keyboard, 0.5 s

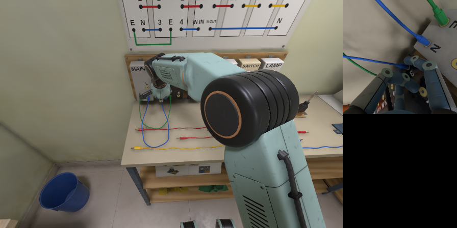R -51 458 556, -2 91 41, -5 -41 91, 29, tips 0 28 100, 18 9 146, -17 9 146. Base. Camera 535, 0 72 70, 100 0 0

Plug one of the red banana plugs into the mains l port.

> d3 r12 s16 x9 thumb 0 -46 32 index 0 1 -13 middle -1 1 -13
